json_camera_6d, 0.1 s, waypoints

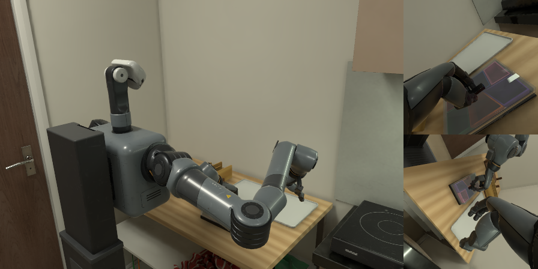R 324 228 1198, 46 72 53, -77 2 64, 60, tips 17 8 124, 27 85 125, 6 85 125, -13 40 66. L 119 306 1387, 8 95 31, -72 27 -64, 9, tips 17 -33 123, 25 -60 125, 6 -59 124, -14 -43 56. Base. Camera 795, -3 -95 -31
{"right": {"position": [0.324, 0.228, 1.198], "rotation": [-0.452, 0.696, -0.558, -0.766, 0.018, 0.642], "gripper": 0.060, "thumb": [0.017, 0.008, 0.124], "index": [0.027, 0.085, 0.125], "middle": [0.006, 0.085, 0.125], "ring": [-0.013, 0.040, 0.066]}, "left": {"position": [0.119, 0.306, 1.387], "rotation": [0.691, 0.169, -0.703, -0.719, 0.268, -0.642], "gripper": 0.009, "thumb": [0.017, -0.033, 0.123], "index": [0.025, -0.060, 0.125], "middle": [0.006, -0.059, 0.124], "ring": [-0.014, -0.043, 0.056]}, "base": [0.000, 0.000, 0.000]}

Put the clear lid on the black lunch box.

{"right": {"position": [0.324, 0.228, 1.198], "rotation": [-0.452, 0.696, -0.559, -0.766, 0.018, 0.642], "gripper": 0.060, "thumb": [0.017, 0.009, 0.124], "index": [0.027, 0.084, 0.125], "middle": [0.006, 0.085, 0.125], "ring": [-0.013, 0.041, 0.066]}, "left": {"position": [0.118, 0.308, 1.387], "rotation": [0.693, 0.174, -0.699, -0.717, 0.268, -0.644], "gripper": 0.021, "thumb": [0.017, -0.027, 0.123], "index": [0.026, -0.067, 0.125], "middle": [0.006, -0.066, 0.125], "ring": [-0.014, -0.042, 0.058]}, "base": [0.000, 0.000, 0.000]}
